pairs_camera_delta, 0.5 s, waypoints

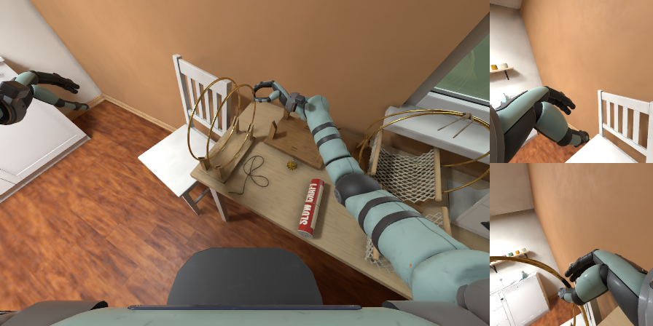R 38 -239 599, -97 17 15, -13 -96 26, 21, tips 12 22 104, 17 56 105, 4 56 106. L -387 -154 397, 36 -6 93, 56 81 -16, 44, tips 12 -11 105, 18 -68 105, 3 -67 106. Base. Head 0 50. Camera 1357, 0 -54 -84

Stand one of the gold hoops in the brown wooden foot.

R: position x=+0 y=+0 z=+0 rotation rx=+0.1 ry=+0.2 rz=-0.3 grip=-11 thumb thumb_x=+1 thumb_y=+5 thumb_z=+0 index index_x=+0 index_y=-6 index_z=+0 middle middle_x=+0 middle_y=-6 middle_z=+0 | L: position x=+0 y=+0 z=+0 rotation rx=+0.3 ry=+0.0 rz=+0.0 grip=+1 thumb thumb_x=+1 thumb_y=+1 thumb_z=+0 index index_x=+0 index_y=+0 index_z=+1 middle middle_x=+0 middle_y=+1 middle_z=+0 | base forward=+0 left=+0 turn_left=+0.0
